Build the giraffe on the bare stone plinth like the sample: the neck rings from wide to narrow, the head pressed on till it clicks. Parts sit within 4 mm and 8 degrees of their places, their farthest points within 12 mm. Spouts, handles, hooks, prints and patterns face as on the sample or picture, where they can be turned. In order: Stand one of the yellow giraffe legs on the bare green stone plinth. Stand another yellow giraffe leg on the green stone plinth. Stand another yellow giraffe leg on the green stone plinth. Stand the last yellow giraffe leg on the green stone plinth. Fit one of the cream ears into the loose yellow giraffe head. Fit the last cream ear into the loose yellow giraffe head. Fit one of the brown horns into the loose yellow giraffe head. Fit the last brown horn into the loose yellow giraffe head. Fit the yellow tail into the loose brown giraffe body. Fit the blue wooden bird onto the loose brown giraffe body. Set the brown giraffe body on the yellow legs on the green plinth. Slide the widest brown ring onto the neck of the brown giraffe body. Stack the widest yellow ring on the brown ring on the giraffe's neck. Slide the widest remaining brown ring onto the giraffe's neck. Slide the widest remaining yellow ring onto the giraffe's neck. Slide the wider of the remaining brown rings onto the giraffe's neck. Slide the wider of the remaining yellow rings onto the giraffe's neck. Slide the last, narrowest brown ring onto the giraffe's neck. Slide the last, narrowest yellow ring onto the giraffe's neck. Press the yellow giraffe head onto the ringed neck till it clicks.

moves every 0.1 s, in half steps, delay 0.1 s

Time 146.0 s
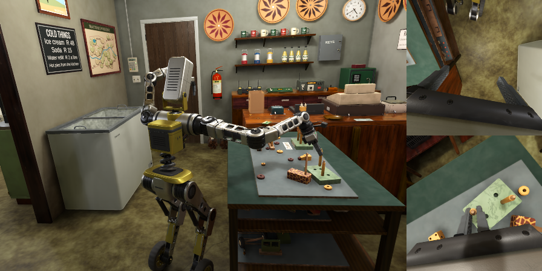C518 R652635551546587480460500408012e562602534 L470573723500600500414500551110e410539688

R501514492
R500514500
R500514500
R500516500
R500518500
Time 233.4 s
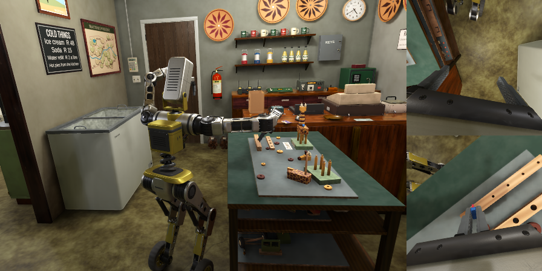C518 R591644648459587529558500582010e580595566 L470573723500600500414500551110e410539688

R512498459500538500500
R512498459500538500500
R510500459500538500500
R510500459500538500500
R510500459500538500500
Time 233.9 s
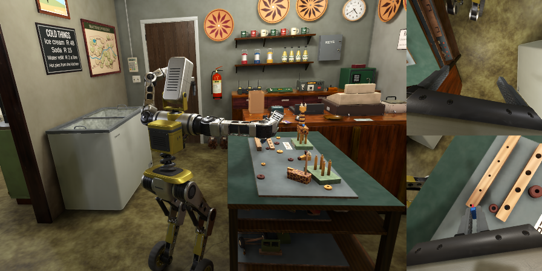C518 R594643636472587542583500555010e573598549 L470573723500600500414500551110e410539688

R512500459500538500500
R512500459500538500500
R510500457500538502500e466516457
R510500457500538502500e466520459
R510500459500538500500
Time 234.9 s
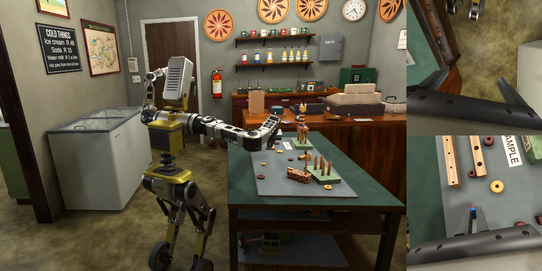C518 R600643613508587549599500485010e554603527 L470573723500600500414500551110e410539688

R512500459500538500500
R510500459500538500500e467508477
R510498459500538500500e469508479
R510500457500538500500e472504484
R512500457500538500500e470502482
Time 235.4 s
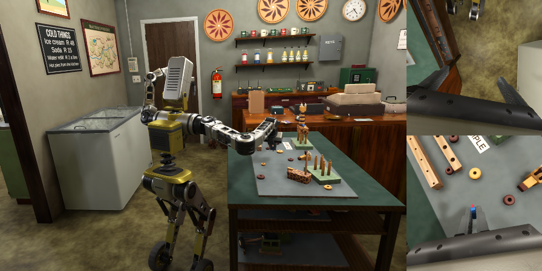C518 R603643602525587544587500450010e545605521 L470573723500600500414500551110e410539688

R512500457500538500500e477500489
R510500459500538500500
R510500459500538500500
R510498457500538500500
R510500457498538500500
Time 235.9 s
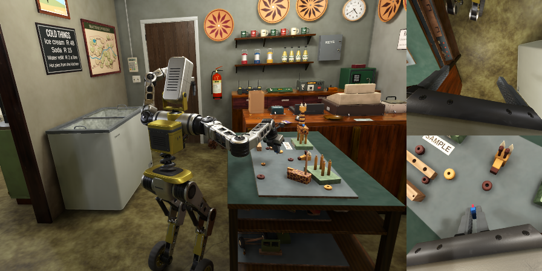C518 R606643590539586532563500422010e539604517 L470573723500600500414500551110e410539688

R510500457498538500500e487502494
R510500457500540500500e487504494
R510500459500540500500e492500497
R510500459500538500500e496498499
R510500457500538500500
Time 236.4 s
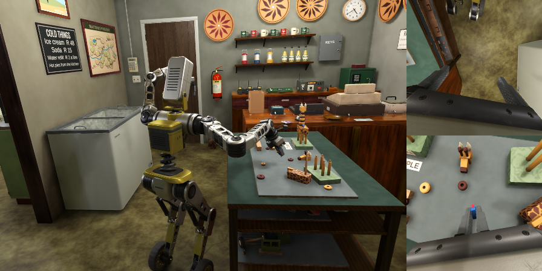C518 R609643579548587515531500405010e536604516 L470573723500600500414500551110e410539688

R510500457500538500500
R510500459500538500500
R510500457500538500500
R512498457500538500500e506502503
R510498457500538500500
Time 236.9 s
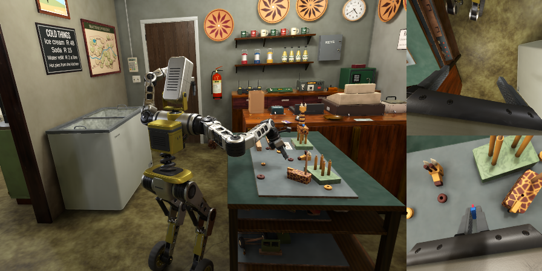C518 R612643567550587497494500400010e536603516 L470573723500600500414500551110e410539688

R510500459500538500500
R510500457498538500500
R510500457498538500500
R510500459500538500500
R510500459500538500500e513502506
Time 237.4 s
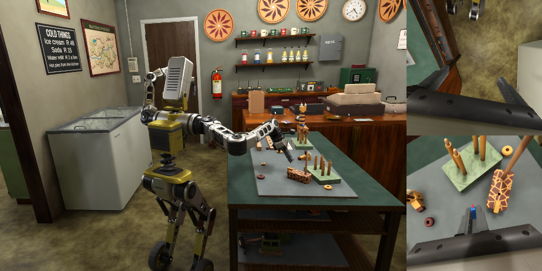C518 R615642555546586479459500409010e538602517 L470573723500600500414500551110e410539688

R508500459500538500500e515504508
R507500463500536500500e513500506
R507500467500530500500e511498506
R505500477500520500500
R504498488500512500500
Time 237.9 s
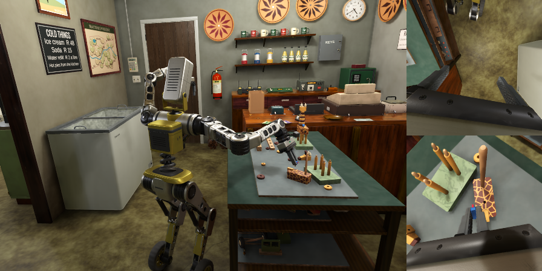C518 R617642545537586466432500427010e541602518 L470573723500600500414500551110e410539688

R501500494
R500500498500502500500
R500500498
hold
hold
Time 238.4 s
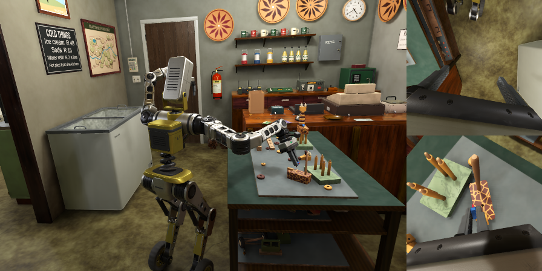C518 R617642544535587465429500429010e542602518 L470573723500600500414500551110e410539688

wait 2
R497502492
R495506481
R494512473
R494516473
R496514483
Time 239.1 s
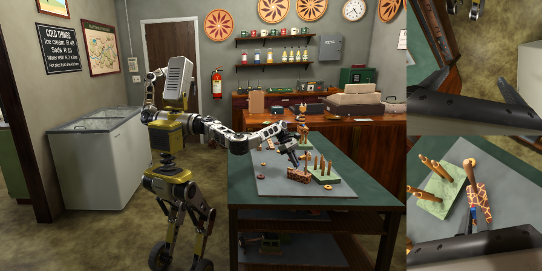C518 R616644539535587465429500429010e538602517 L470573723500600500414500551110e410539688

R497514493
R500514500
R500514500
R500516500
R502518498
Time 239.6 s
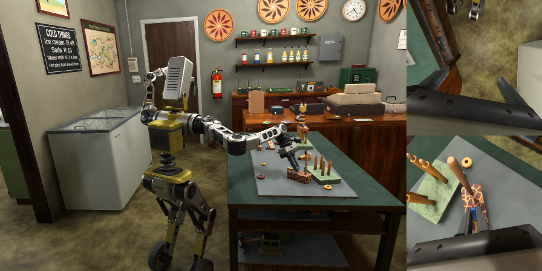C518 R616647538536586464429500429010e537602516 L470573723500600500414500551110e410539688

R502514498502500502500
hold
R500510500
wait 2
R500504500e500506500
R500500502e500506500
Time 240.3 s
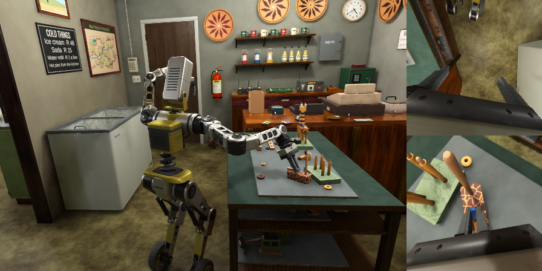C518 R616648538536586465429500429010e537603516 L470573723500600500414500551110e410539688

Re500504500
R500500502500500500513
hold
hold
hold
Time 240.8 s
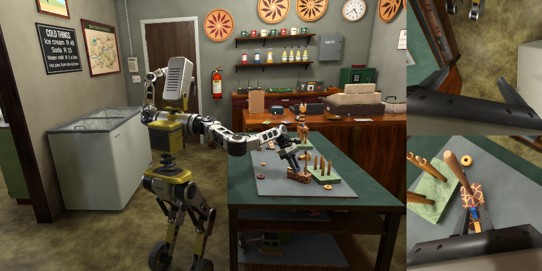C518 R616648538535587465429500429023e537603516 L470573723500600500414500551110e410540688

R500498500
R498490502
R495480505
R493470507
R495466505
R505484495
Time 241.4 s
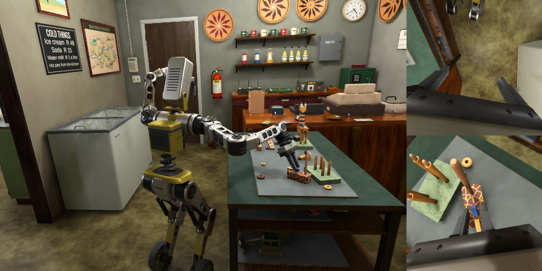C518 R615643539535587465429500429023e537602516 L470573723500600500414500551110e410540688

R516506484500500500504
R519514481
R514512484500500500528
R507508491
R503504496500500500516
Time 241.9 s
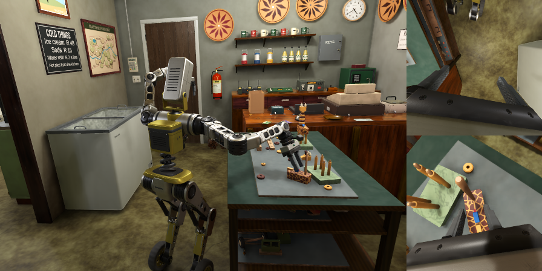C518 R618644535535587465429500429055e538602517 L470573723500600500414500551110e410540688

hold
hold
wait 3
R500508500e498510500
R500520500
R500534500
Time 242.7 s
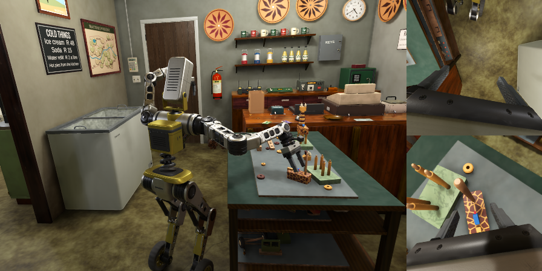C518 R618646535535587465429500429072e538603517 L470573723500600500414500551110e410539688

R500542500
R500536500
R500524500
R500512500
hold
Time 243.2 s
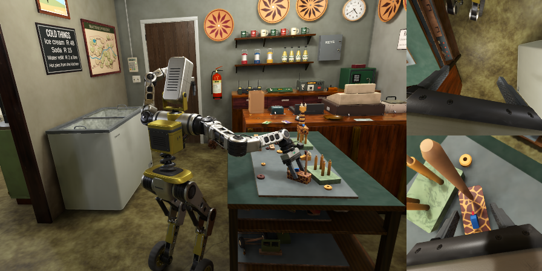C518 R618654535535587465429500429072e538604517 L470573723500600500414500551110e410539688

hold
R500500500500500500469
hold
hold
hold
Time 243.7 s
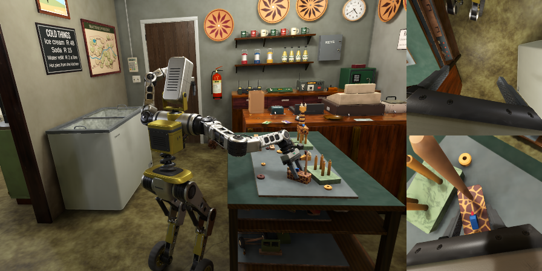C518 R618655535535587465429500429051e538604517 L470573723500600500414500551110e410539688

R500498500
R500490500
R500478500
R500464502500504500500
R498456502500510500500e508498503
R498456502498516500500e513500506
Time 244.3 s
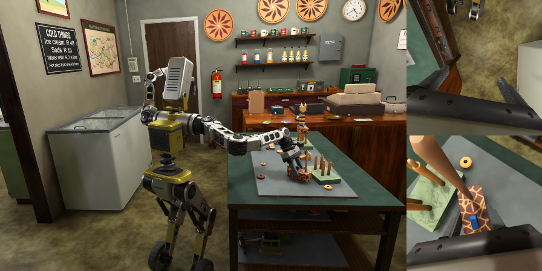C518 R618649535534587464428500431051e539603517 L470573723500600500414500551110e410539688

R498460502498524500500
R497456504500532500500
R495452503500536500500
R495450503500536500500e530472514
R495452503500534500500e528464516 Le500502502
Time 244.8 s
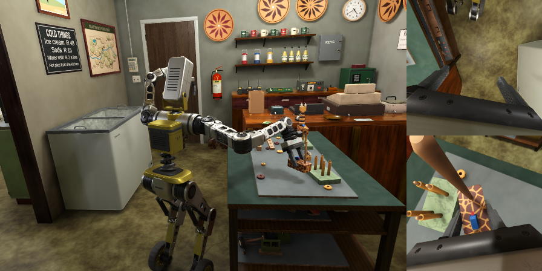C518 R618637536524587456412500453051e546599521 L470573723500600500414500551110e410539688

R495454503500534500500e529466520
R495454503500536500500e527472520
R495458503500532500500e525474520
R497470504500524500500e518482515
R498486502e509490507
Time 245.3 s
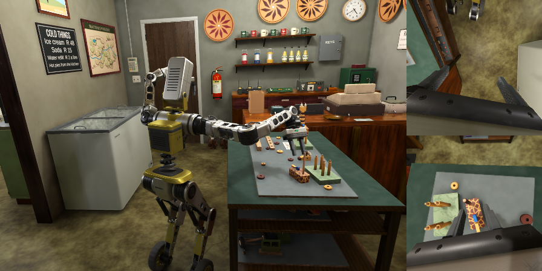C518 R616624537509587451402500482041e553592526 L470573723500600500414500551110e410539688

hold
hold
R502510500
R504524503500498500500e494490497
R508546503500496500500e492480497
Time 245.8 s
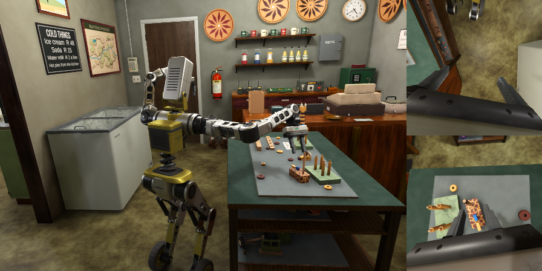C518 R616625537508587451401500485041e553590526 L470573723500600500414500551110e410539689

R510564503500494500503e496480499
R512572504500494500500e500486502
R512568504500494500515e502496502
R508550503500494500500e504504503
R504528501500496500512e502508500
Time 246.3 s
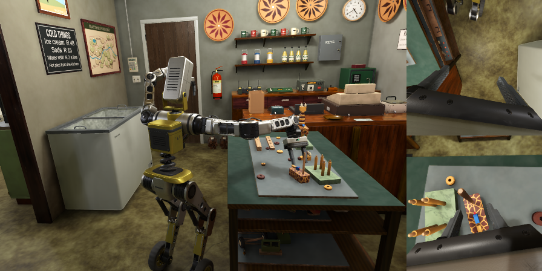C518 R619642538510587451402500480056e553588526 L470573723500600500414500551110e410539689

R502514500e502506500
R502506502500500500504
hold
hold
hold
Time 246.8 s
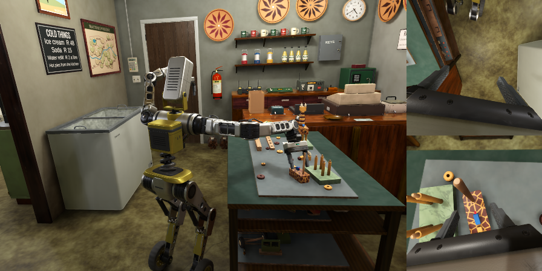C518 R619645538510586451402500479072e553589526 L470573723500600500414500551110e410539689

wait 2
R500506498502496500500
R498516498502492500500
R498532500
R500544500500496500500
R500538500
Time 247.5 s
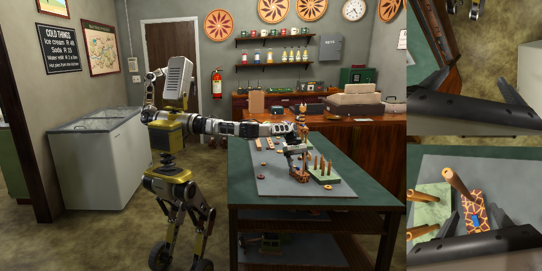C518 R619651538512587452403500475072e553589526 L470573723500600500414500551110e410539689

R500526500
hold
R500504500
R500500500500500500469
hold
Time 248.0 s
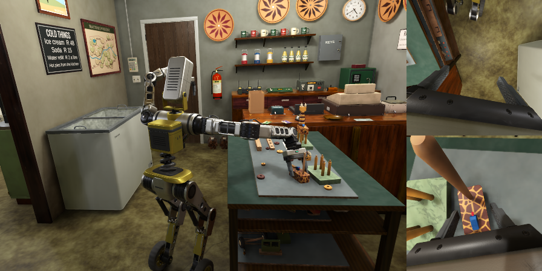C518 R619655538513587452403500474057e554589527 L470573723500600500414500551110e410539689

hold
hold
hold
R500490500
R500476500
R496452499500504500500
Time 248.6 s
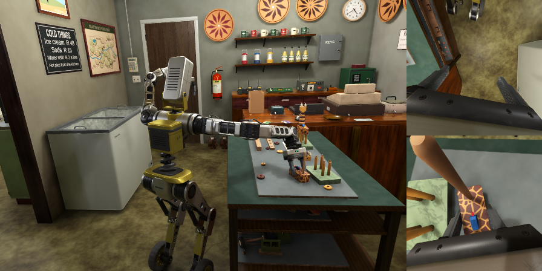C518 R619652538513587452403500474051e553588526 L470573723500600500414500551110e410539689

R494430499500506498500
R490412497500512500500e493496495
R489404494500516500500e496488499
R489410494500516500500e501472506
R490422497498512500500e499460508
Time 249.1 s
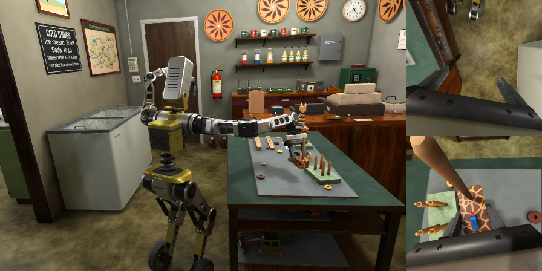C518 R617630537508587451401500485051e551585526 L470573723500600500414500551110e410539689

R494448497498508500500e499466508
R496472499500506500500e499478506
R498486500e499486504
R500492500e501488504
hold
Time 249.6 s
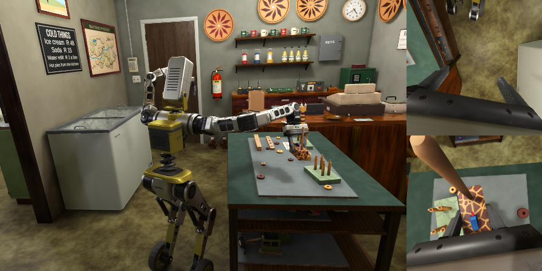C518 R616621537505587451401500490051e551578527 L470573723500600500414500551110e410539689

hold
hold
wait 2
R512500502
R524502501e520494517
R540504504e528486528
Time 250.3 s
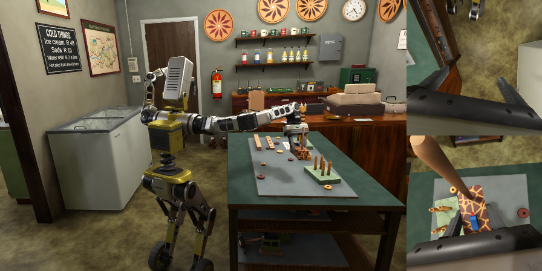C518 R618621537505587451401500490051e553578529 L470573723500600500414500551110e410539689

R552506505498500500500e535488535
R558506506e541504538
R558506506
R558506506
R556506504
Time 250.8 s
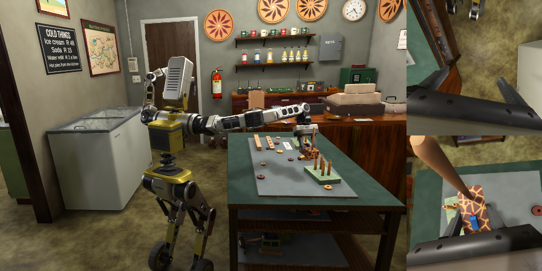C518 R632623539505587450400500490051e564581539 L470573723500600500414500551110e410539688

R552504503
R548502505500498498500e540564544
R544506502e540584556
R538512501e539580568
R530514504e529548563
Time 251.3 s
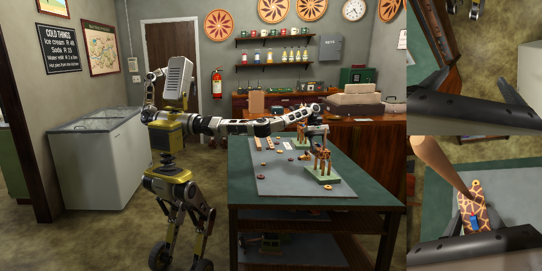C518 R645625539505587451401500489051e575599554 L470573723500600500414500551110e410539689

R516508504498500500500e515516535
R506508503e505500507
R500512500e497496490
R500514500e496496487
R502516500e497500493
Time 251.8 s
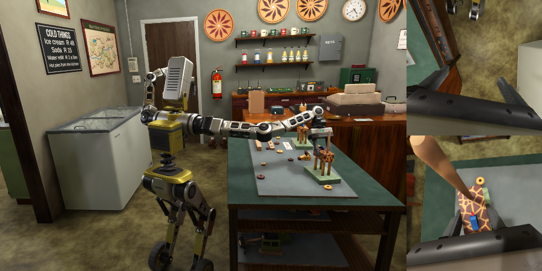C518 R648629540505587451401500490051e576600557 L470573723500600500414500551110e410539689

R504516503e498500498
hold
hold
R502508500
hold
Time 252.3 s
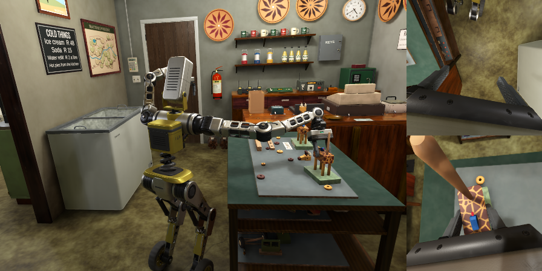C518 R648630540505587451401500490051e576600556 L470573723500600500414500551110e410539689

hold
R502502502
R500498502
hold
R500498500500500500521
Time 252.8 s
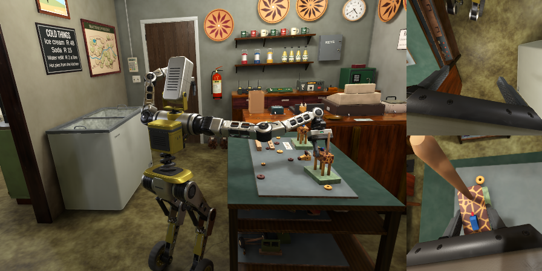C518 R648630540505587451401500490051e576600556 L470573723500600500414500551110e410539689

hold
hold
hold
hold
R500492502498496500500
R499482506498492500500
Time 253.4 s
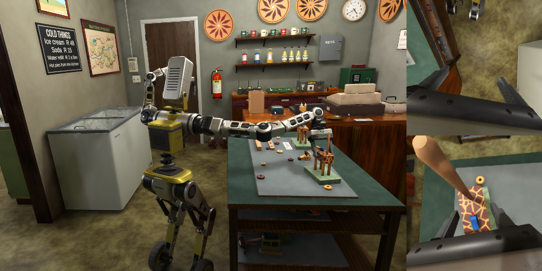C518 R648630540506587450401500488072e576600556 L470573723500600500414500551110e410539689

R499470508498486500500
R499462510498482500500
R498458512496480499500
R498458512496480499500
R484468512498484498500
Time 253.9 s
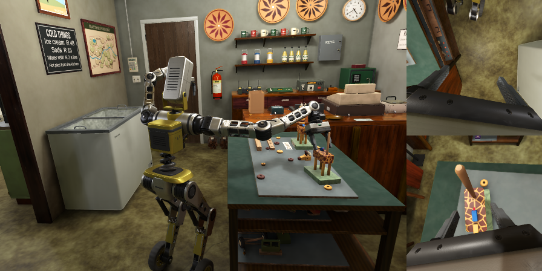C518 R648619543515585449404500472072e574597552 L470573723500600500414500551110e410539689

R464480511498488498500
R436492511496492499500
R413508512498498500500
R402526506500506500500
R401540500498512500497
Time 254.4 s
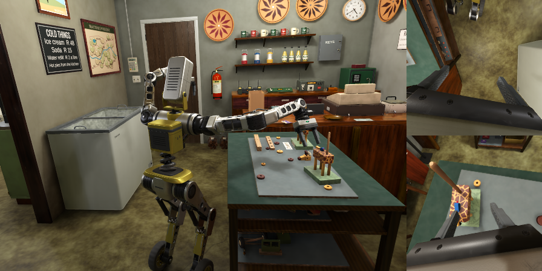C518 R630619546519583448405501467072e560578535 L470573723500600500414500551110e410539689

R402548496498516502500
R404552494498520502500
R404554494498520500500
R406554495498520500497
R406552495498520502500
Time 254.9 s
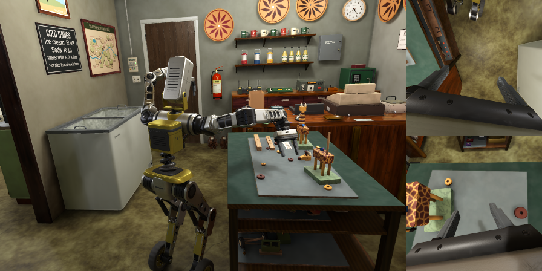C518 R603633544510581443401500483066e548573527 L470573723500600500414500551110e410539689

R406552495498520502500
R406552495498520500500
R408552495496518499500e479498489
R418546494496516501500e487502492
R430538496498514502497
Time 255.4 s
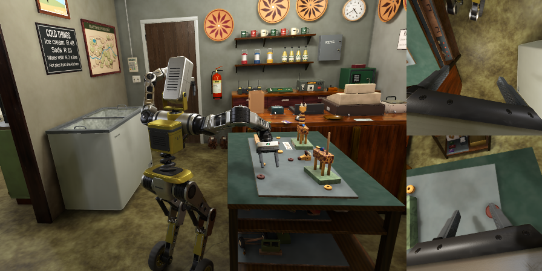C518 R578647543500579439400500500066e541571523 L470573723500600500414500551110e410539689

R452526497500510502500
R474516498500506500500
R488508498
R494504499
hold
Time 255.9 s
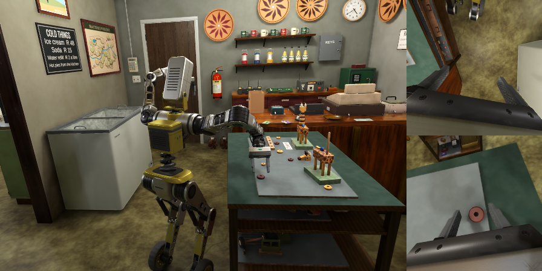C518 R571651542497579439400500505063e540570523 L470573723500600500414500551110e410539689

hold
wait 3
R500506502
R500514502500502502500
R500524500
R502530500500500500500
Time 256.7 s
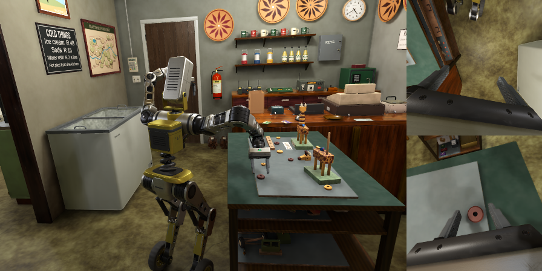C518 R571653542496579439400500506063e542571524 L470573723500600500414500551110e410539689

R502524500
R500516500
hold
R500502500
R502500500500500500472
